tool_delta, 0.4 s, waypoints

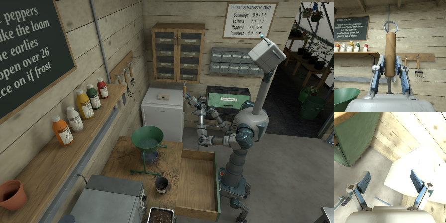R 253 1191 1471, -79 60 14, -25 -52 82, 96. L 144 835 1372, -74 -68 2, 3 0 100, 26. Base. Camera 2193, -1 60 80, 100 1 0

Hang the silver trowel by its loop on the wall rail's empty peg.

R498501499500500500500 L501504499500500500474 B535397493
